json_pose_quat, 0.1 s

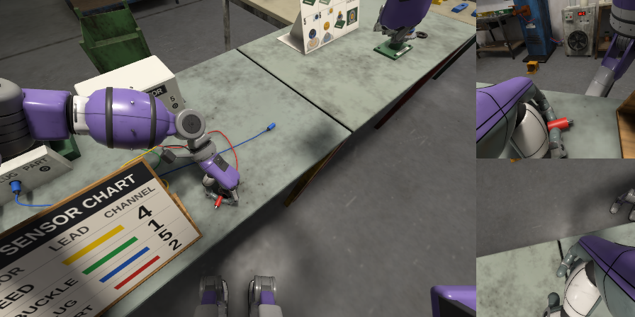R 598 -316 320, 80 -31 -51, -57 -13 -81, 16, tips 17 25 106, 17 68 108, 6 43 74, -10 40 66. L 306 49 -3, -40 14 -91, 32 95 0, 1, tips 17 -34 106, 19 -57 107, 7 -44 64, -10 -42 56. Base. Head 0 59. Camera 150 0 488, 51 0 -86, 0 -100 0
{"right": {"position": [0.598, -0.316, 0.320], "rotation": [0.211, -0.602, 0.627, -0.448], "gripper": 0.016, "thumb": [0.017, 0.025, 0.106], "index": [0.017, 0.068, 0.108], "middle": [0.006, 0.043, 0.074], "ring": [-0.010, 0.040, 0.066]}, "left": {"position": [0.306, 0.049, -0.003], "rotation": [0.213, -0.160, -0.963, -0.035], "gripper": 0.001, "thumb": [0.017, -0.034, 0.106], "index": [0.019, -0.057, 0.107], "middle": [0.007, -0.044, 0.064], "ring": [-0.010, -0.042, 0.056]}, "base": [0.000, 0.000, 0.000], "head": [0.001, 1.031]}

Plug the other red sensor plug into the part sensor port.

{"right": {"position": [0.598, -0.316, 0.321], "middle": [0.006, 0.044, 0.074], "ring": [-0.010, 0.041, 0.066]}, "left": {"position": [0.312, 0.053, 0.016], "gripper": 0.000, "thumb": [0.019, -0.050, 0.097], "index": [0.022, -0.042, 0.098], "middle": [0.007, -0.045, 0.062], "ring": [-0.010, -0.043, 0.056]}}
